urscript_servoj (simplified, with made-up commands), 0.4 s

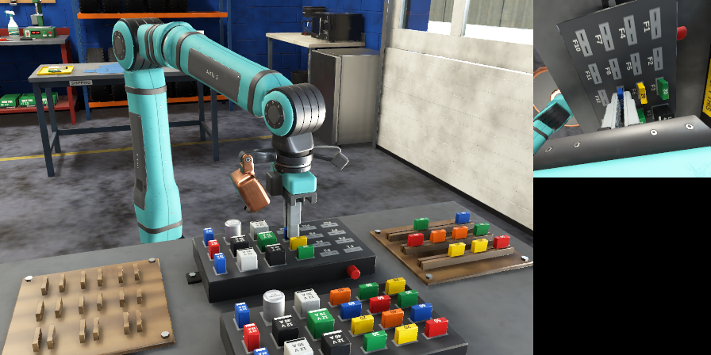R joints -27 -8 110 0 78 113, 518 231 54, 0 0 -100, 100 7 0, 8. Camera 1283 1 460, -91 22 -36, 23 97 0
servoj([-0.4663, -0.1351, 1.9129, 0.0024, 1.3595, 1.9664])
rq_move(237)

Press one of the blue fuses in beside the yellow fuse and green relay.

servoj([-0.4676, -0.1343, 1.9157, -0.0008, 1.3592, 1.9693])
rq_move(255)
